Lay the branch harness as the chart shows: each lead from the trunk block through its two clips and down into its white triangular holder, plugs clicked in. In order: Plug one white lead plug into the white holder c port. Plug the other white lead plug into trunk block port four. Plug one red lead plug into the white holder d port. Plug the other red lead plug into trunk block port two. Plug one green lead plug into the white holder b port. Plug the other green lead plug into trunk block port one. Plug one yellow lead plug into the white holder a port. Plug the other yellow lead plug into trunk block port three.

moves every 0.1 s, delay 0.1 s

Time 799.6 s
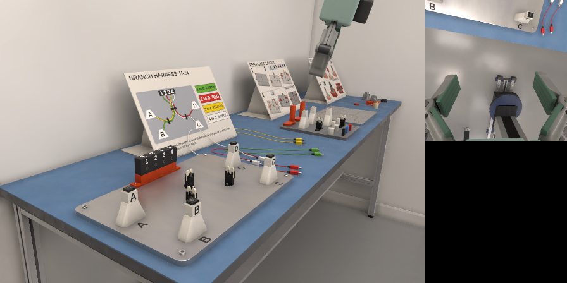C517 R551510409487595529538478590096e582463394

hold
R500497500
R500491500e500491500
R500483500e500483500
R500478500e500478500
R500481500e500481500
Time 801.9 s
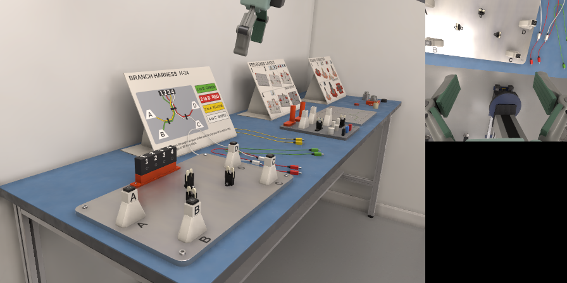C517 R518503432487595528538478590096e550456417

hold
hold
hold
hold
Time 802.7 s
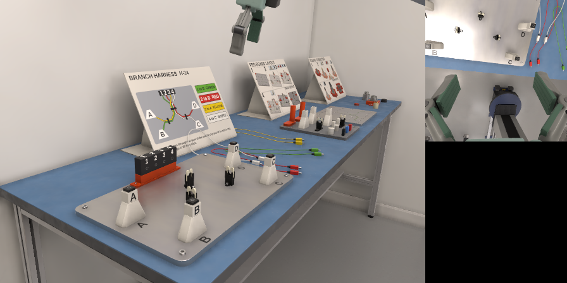C517 R519503434487595529539478590096e550456419

R537505547499507510478
R546507559499508512500
R551508566499509513491
R553508568499509513500
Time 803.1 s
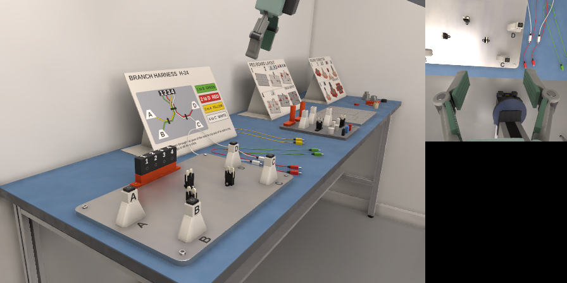C517 R529504447479593529547483587071e562458428

R553508568498510514491
R553508569498509514500
R553508569497509514490
R553508569497509514500
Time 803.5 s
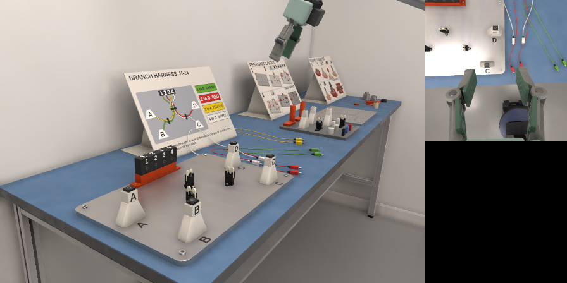C517 R548507472467590529558494581045e590464451

R554508569497509514491
R554508569497509514500
R554508569497509514490
R552508567496509514500
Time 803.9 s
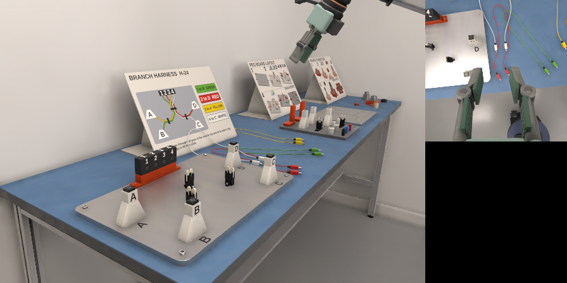C517 R562510491458586530565505576033e606468464

R549507563496508513500
R540506552497506510500
R530504538498505507500
R517503522499503504500
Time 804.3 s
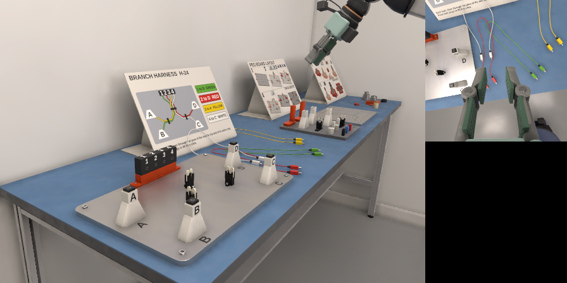C517 R577512510449581530569518570026e626473481

R508501510499502502497
R503500504500501501500
R501500501
hold
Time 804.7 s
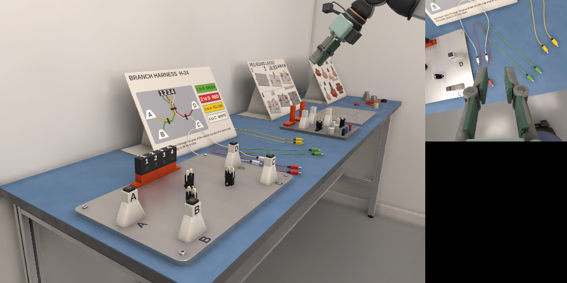C517 R580512514447580530570520569023e631475485

hold
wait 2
R495506499499499497500
R490514498497498494500
R479529496494497487500
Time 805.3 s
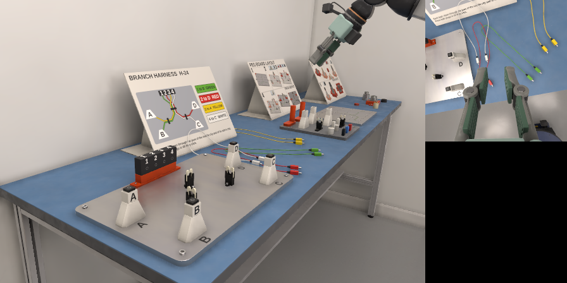C517 R580513513448580530570520569023e630475485

R470543494491496482500
R461554492488495477500
R457560491486494474500
R454563490485493472500
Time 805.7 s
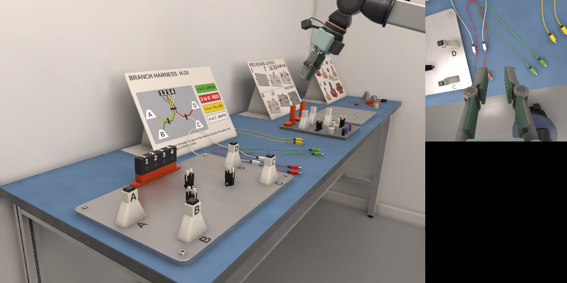C517 R571526512463591520570513570023e616479489

R454564490485492472500
R454564490484492472500
R454564490484492473500
R454563490483493473500
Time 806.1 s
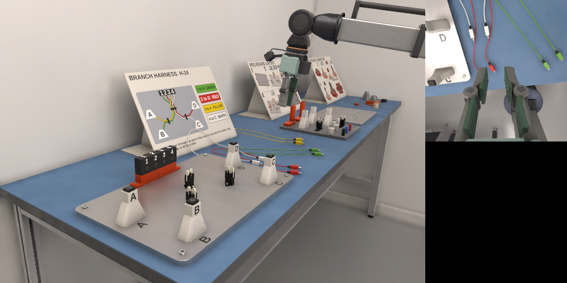C517 R554549508495600500566503575023e579495498

R454563490483493474500
R455561490483493475500
R458557491484493477500
R466545493486495481500
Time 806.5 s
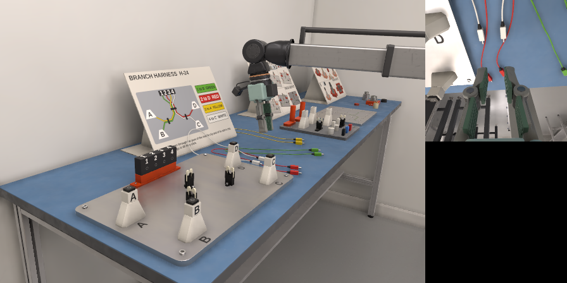C517 R540568505523596483560500580023e550513505

R476532495490496487500
R486518497494498492500
hold
hold
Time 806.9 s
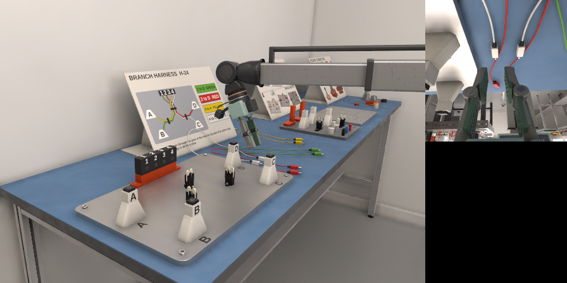C517 R534576504536590475558500582023e537524509

hold
hold
R501506500
R502512499500499500500
R504522497
